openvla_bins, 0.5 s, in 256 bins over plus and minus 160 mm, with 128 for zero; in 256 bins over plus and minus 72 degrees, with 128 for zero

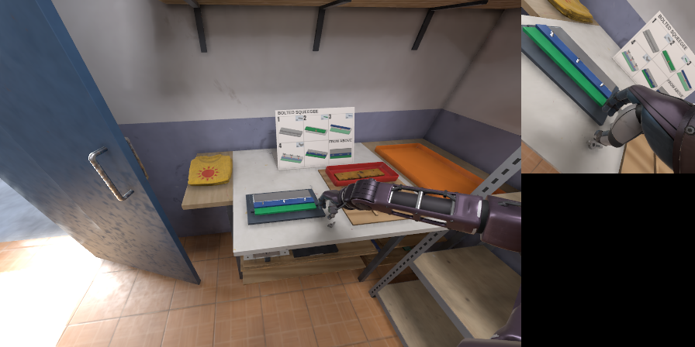R 231 133 611, 0 78 62, -21 -61 77, 34, tips 13 16 104, 20 62 105, 6 62 105, -8 34 55, -18 33 50. Base. Camera 554, 0 -78 -62

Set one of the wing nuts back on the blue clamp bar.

144 149 134 128 126 126 107 128 128 128 128 128 128 128 128 128 128 128 128 128 128 128 128 128 128
